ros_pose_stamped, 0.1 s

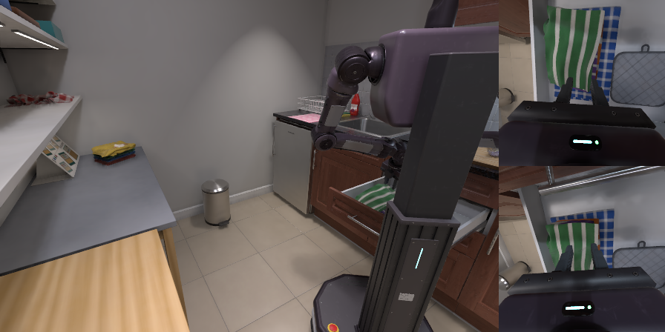R 409 -225 798, 24 2 -97, -80 -56 -20, 34. L 319 -99 799, 33 -12 -94, -80 -56 -21, 34. Base. Camera -819 448 1356, 91 13 -39, 13 -99 -2
right_pose: {position: {x: 0.4093, y: -0.2248, z: 0.7982}, orientation: {x: -0.879, y: 0.462, z: -0.101, w: 0.063}}
right_gripper: {position: 0.0344}
left_pose: {position: {x: 0.3190, y: -0.0991, z: 0.7994}, orientation: {x: -0.866, y: 0.466, z: -0.178, w: 0.027}}
left_gripper: {position: 0.0339}
base: {forward: 0.0000, left: 0.0000, turn_left: 0.000}

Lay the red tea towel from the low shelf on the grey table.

right_pose: {position: {x: 0.4095, y: -0.2246, z: 0.8002}, orientation: {x: -0.879, y: 0.462, z: -0.101, w: 0.063}}
left_pose: {position: {x: 0.3195, y: -0.0990, z: 0.8018}, orientation: {x: -0.866, y: 0.466, z: -0.178, w: 0.027}}
base: {forward: 0.0001, left: 0.0000, turn_left: 0.000}
